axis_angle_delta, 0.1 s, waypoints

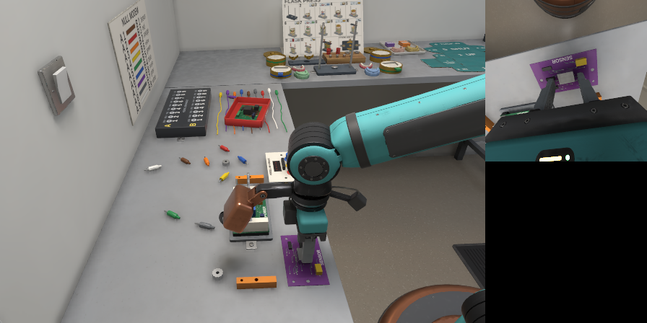R 492 88 836, 0 0 -100, -37 93 0, 43. Base. Camera 422 576 1372, 31 -77 -56, -94 -35 -4

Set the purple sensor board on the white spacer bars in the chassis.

position: -0.1 -0.1 -1.6; rotation: 0.74 -0.07 0.67 0.4
base: 0.0 0.0 0.0
